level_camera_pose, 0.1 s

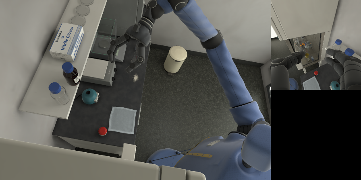R -7 638 425, -51 45 -73, -81 3 58, 66, tips 0 -46 177, 15 43 178, -15 43 178. Camera 2285, 8 90 42, 100 -8 0
R498660356449545427419503558066t500500500i500500500m500500500

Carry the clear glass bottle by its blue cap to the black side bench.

R485660352450548428421509560068i500502500m500502500
